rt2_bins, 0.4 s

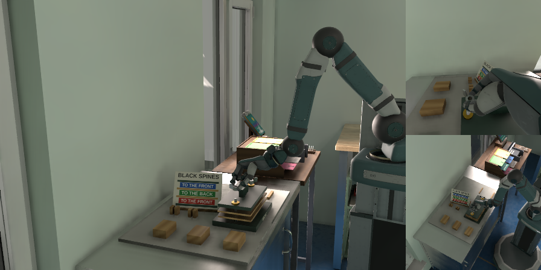R 284 -445 161, 61 -23 -76, -28 -96 7, 6, tips 17 32 125, 16 62 126, 7 44 64. Base. Camera 1536 215 667, -82 -52 -22, -53 85 -2

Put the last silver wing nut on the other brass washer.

0 131 130 111 129 121 126 255 128 128 128 128 128 128 128 128 128 128 128 128
